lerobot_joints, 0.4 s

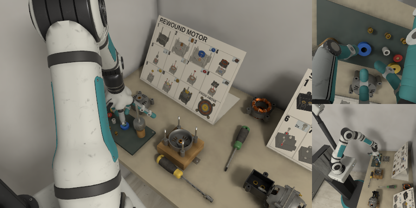R joints -58 38 107 0 35 -6, 333 438 70, 0 0 -100, 44 90 0, 41, tips 0 -28 146, 111 -36 131, 17 23 146, -16 23 147, -113 -37 129. Torso joints 688. Base. Camera 70 -178 817, 39 57 -73, 79 -61 -6
{"j1.pos": -58.0, "j2.pos": 37.9, "j3.pos": 106.8, "j4.pos": -0.1, "j5.pos": 35.3, "j6.pos": -6.0, "grip.pos": 26, "thumb_x.pos": 0.0, "thumb_y.pos": -28.3, "thumb_z.pos": 146.3, "index_x.pos": 110.6, "index_y.pos": -35.6, "index_z.pos": 131.4, "middle_x.pos": 16.9, "middle_y.pos": 22.7, "middle_z.pos": 146.2, "ring_x.pos": -16.4, "ring_y.pos": 22.9, "ring_z.pos": 146.8, "little_x.pos": -113.0, "little_y.pos": -36.9, "little_z.pos": 129.0, "t1.pos": 688.0, "forward.pos": 0.0, "left.pos": 0.0, "turn_left.pos": 0.0}

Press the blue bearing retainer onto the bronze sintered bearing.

{"j1.pos": -58.0, "j2.pos": 38.4, "j3.pos": 106.8, "j4.pos": 0.0, "j5.pos": 34.5, "j6.pos": -6.1, "grip.pos": 26, "thumb_x.pos": 0.0, "thumb_y.pos": -28.4, "thumb_z.pos": 146.3, "index_x.pos": 113.9, "index_y.pos": -36.6, "index_z.pos": 128.0, "middle_x.pos": 16.5, "middle_y.pos": 22.4, "middle_z.pos": 146.3, "ring_x.pos": -16.3, "ring_y.pos": 22.4, "ring_z.pos": 146.5, "little_x.pos": -112.8, "little_y.pos": -36.4, "little_z.pos": 129.2, "t1.pos": 688.0, "forward.pos": 0.0, "left.pos": 0.0, "turn_left.pos": 0.0}
